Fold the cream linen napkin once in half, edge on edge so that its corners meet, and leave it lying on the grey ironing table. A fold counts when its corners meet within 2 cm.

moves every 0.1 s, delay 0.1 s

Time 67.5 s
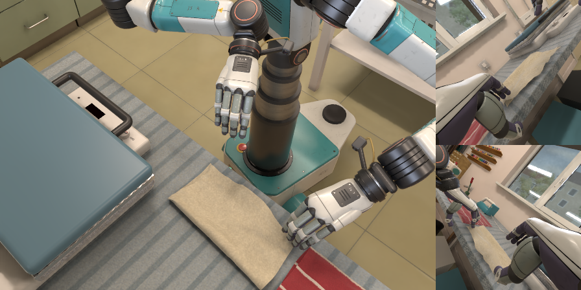C555 R513669386491584446485446417062t515510622i521586623m504586623r487587619l472587605e445655466 L542695342466593485584537538062t515491622i521414623m504414623r487414619l472413605e637673412

R503488503e499476496 L501507501
R502491503e499482498 L500505501
R501494502e500490499
R501496501 L500500500
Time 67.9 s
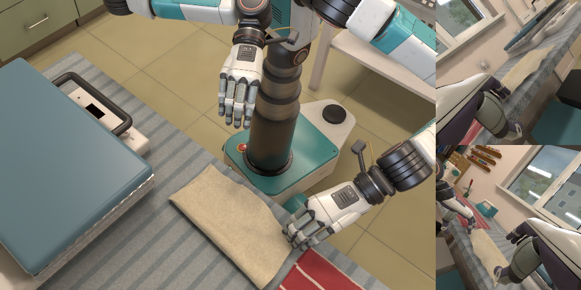C555 R513666387491584447485446417062t515510622i521586623m504586623r487587619l472587605e445647465 L542698342466593485585537538062t515491622i521414623m504414623r487414619l472413605e637674413

R501497501
hold
L501500500
hold
L501498500
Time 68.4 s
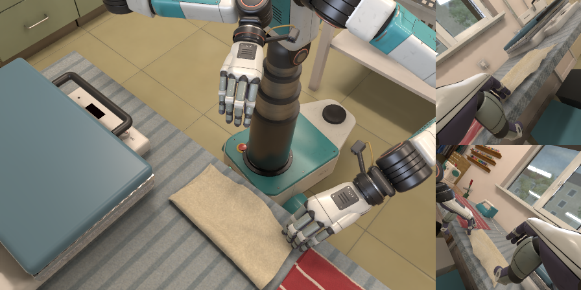C555 R514665387491584447485446417062t515510622i521586623m504586623r487587619l472587605e445646465 L542698342466593485585537538062t515491622i521414623m504414623r487414619l472413605e637674413

L501494500500500501500
L501488501499500502500
L503479503498500504500
L507470505497500506500
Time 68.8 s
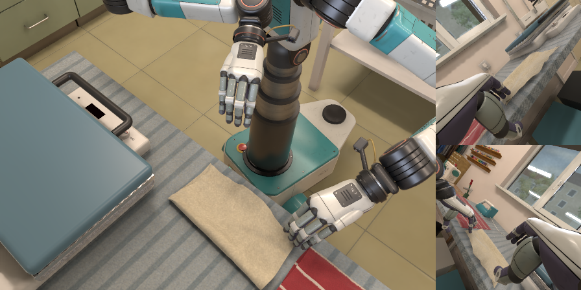C555 R514665387491584447485446417062t515510622i521586623m504586623r487587619l472587605e445646465 L543692342463591483583541538062t515491622i521414623m504414623r487414619l472413605e637675414

L512463508497500506500
L515460511497500506500
R501499501 L517461513497501506500
L516467511498501506500
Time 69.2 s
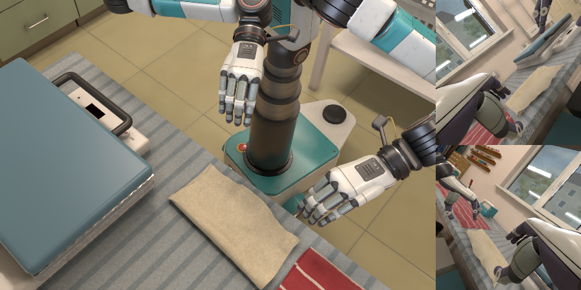C555 R514665387491584447485446417062t515510622i521586623m504586623r487587619l472587605e445646465 L548677346455587480580549535062t515491622i521414623m504414623r487414619l472413605e638677419

R500500499 L513475508499500504500
L509483506499500503500
L504491503
hold
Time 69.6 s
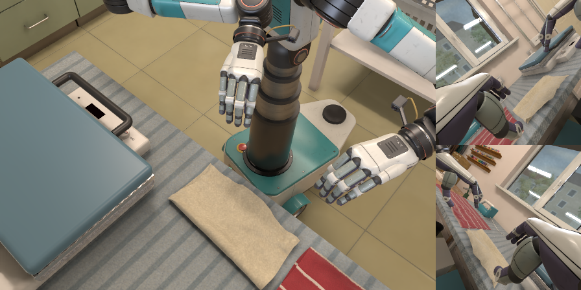C555 R514665387491584447485446417062t515510622i521586623m504586623r487587619l472587605e445646465 L553667349450584478577555534062t515491622i521414623m504414623r487414619l472413605e638679423

hold
hold
hold
hold
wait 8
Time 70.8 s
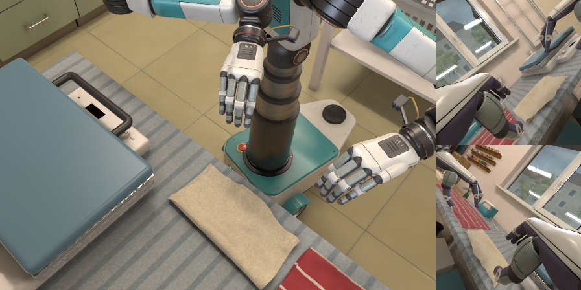C555 R514665387491584447485446417062t515510622i521586623m504586623r487587619l472587605e445646465 L553667349450584478577555534062t515491622i521414623m504414623r487414619l472413605e638679423

hold
R501499501 L500499501
hold
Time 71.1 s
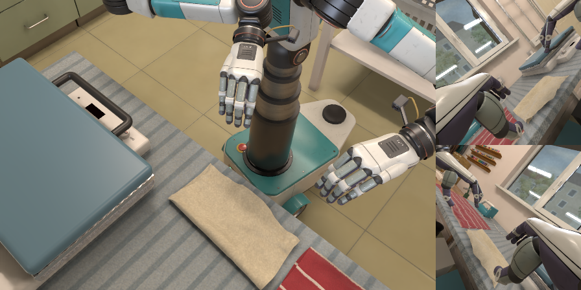C555 R514665387491584447485446417062t515510622i521586623m504586623r487587619l472587605e445646465 L553667349450584478576555534062t515491622i521414623m504414623r487414619l472413605e638679423

L498500500
hold
R500500501
hold
hold
hold
R501499500
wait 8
L501499500
R500500500
done
